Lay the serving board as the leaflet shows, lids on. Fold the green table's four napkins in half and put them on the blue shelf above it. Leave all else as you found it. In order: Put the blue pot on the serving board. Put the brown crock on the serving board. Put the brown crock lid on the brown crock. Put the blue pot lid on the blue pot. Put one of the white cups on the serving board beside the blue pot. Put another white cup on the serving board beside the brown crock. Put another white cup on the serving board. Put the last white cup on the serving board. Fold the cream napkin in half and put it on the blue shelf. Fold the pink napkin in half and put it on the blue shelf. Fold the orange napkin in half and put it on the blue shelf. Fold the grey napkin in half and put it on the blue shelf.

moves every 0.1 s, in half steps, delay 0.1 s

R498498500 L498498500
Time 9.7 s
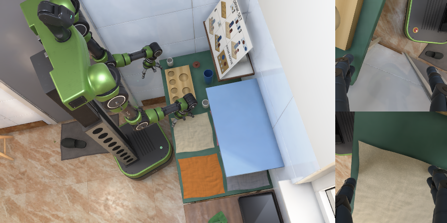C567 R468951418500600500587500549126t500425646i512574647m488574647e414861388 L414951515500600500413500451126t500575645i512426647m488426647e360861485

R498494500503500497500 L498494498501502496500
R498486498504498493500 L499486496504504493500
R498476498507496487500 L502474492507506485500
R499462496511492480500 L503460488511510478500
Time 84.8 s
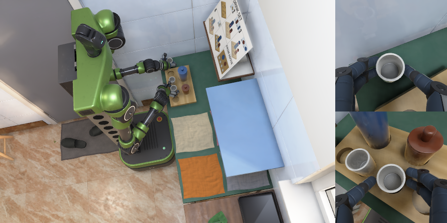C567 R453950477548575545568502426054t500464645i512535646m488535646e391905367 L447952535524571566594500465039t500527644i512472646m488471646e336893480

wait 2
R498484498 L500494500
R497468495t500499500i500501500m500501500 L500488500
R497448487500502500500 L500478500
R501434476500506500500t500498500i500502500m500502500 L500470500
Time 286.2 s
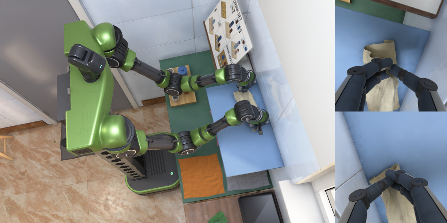C567 R569857370509600500401509494000t500497644i512498645m488505647e477849349 L561857424508600503595492529000t500505642i512494644m488494644e465845430

R477466501500500490500 L475466501502500490500
R469454501501500486500 L467454499503500486500
R461442500502500484500 L461442500503500484500
R457434499502500482500 L457434499504500482500
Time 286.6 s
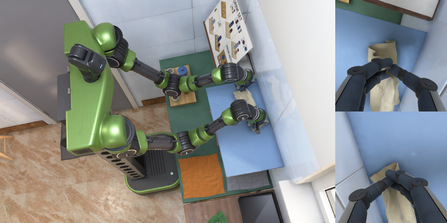C567 R567852371514599501401514494000t500497644i512498645m488505647e475851349 L558852424513599504595486529000t500505642i512494644m488494644e463847430

R455430498500500482500 L455430500504500480500
R453428500500500480500 L453428500504500480500
R451430501500502480500 L451430501504500480500
R450430503501502478500 L451430501507500479500
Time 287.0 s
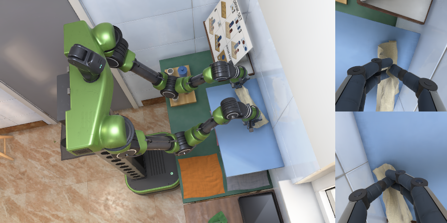C567 R560842370524597502403524494000t500497644i512498645m488505647e472853349 L551842424523597506593476528000t500505642i512494644m488494644e459849429

R448432503501502478500 L448432503507500477500
R448432505501502476500 L448434505507498477500
R446434504502502474500 L446434504508498475500
R445434506502502474500 L445434506508498475500
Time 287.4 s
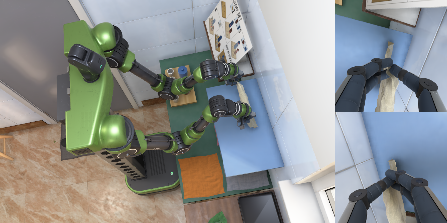C567 R553831371536593502407536495000t500498644i512498645m488505647e469855351 L544831424535593510589464527000t500505642i512494644m488494644e456852427

R444436504502502474500 L443436506508498475500
R442440503501502476500 L442438503508498475500
R438444503499502475500 L438442503507498477500
R434448502501502478500 L434448502507498479500
